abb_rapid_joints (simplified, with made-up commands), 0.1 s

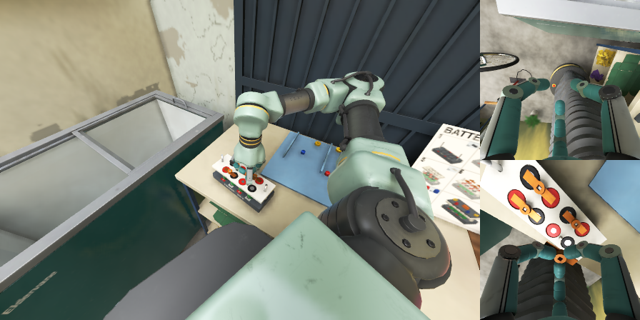R joints 98 64 -97 138 -121 106 16, 338 -271 956, 0 1 -100, -91 -41 -1, 15, tips 0 -15 131, 14 7 131, -14 7 132. L joints 131 63 -118 119 -106 109 -18, 391 330 1064, -1 0 -100, 83 -56 -1, 39, tips 0 28 147, 24 -14 147, -24 -14 147. Torso joints 356. Base. Head -37 47. Camera 89 -48 1391, 54 -41 -73, -60 -80 0
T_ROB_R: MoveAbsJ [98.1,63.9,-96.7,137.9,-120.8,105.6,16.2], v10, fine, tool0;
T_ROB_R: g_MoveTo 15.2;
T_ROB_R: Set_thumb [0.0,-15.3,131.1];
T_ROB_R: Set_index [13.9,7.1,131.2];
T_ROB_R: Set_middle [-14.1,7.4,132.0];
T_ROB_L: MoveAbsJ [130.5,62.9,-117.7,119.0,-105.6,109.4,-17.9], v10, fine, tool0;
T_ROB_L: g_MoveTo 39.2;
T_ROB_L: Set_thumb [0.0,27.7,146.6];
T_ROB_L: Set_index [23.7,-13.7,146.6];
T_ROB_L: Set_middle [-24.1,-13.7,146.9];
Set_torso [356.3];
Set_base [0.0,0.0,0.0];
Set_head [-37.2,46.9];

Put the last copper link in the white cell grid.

T_ROB_R: MoveAbsJ [92.5,66.5,-96.2,137.4,-122.1,99.4,21.1], v300, fine, tool0;
T_ROB_R: g_MoveTo 0.5;
T_ROB_R: Set_thumb [0.0,-15.2,130.9];
T_ROB_R: Set_index [10.5,6.4,129.6];
T_ROB_R: Set_middle [-10.4,6.2,129.9];
T_ROB_L: g_MoveTo 39.1;
T_ROB_L: Set_thumb [0.0,27.2,146.8];
T_ROB_L: Set_index [23.5,-13.7,146.5];
T_ROB_L: Set_middle [-24.0,-13.6,147.0];
Set_head [-37.1,46.9];
